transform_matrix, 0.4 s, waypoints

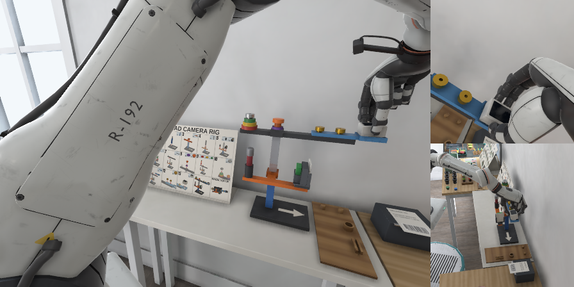R 768 -203 366, 11 -3 -99, 94 31 10, 37, tips 20 36 176, 33 94 178, 9 95 177, -15 61 79, -32 59 72. Camera 74 -211 481, 72 62 -31, 65 -76 1
matrix: -0.309 0.944 0.111 0.768 0.949 0.314 -0.026 -0.203 -0.060 0.098 -0.993 0.366; gripper: 0.037; thumb: 0.020 0.036 0.176; index: 0.033 0.094 0.178; middle: 0.009 0.095 0.177; ring: -0.015 0.061 0.079; little: -0.032 0.059 0.072

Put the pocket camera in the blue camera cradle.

matrix: -0.311 0.950 0.024 0.771 0.950 0.312 0.002 -0.205 -0.006 0.024 -1.000 0.361; gripper: 0.022; thumb: 0.022 0.054 0.172; index: 0.032 0.083 0.175; middle: 0.009 0.088 0.175; ring: -0.015 0.061 0.080; little: -0.031 0.059 0.072
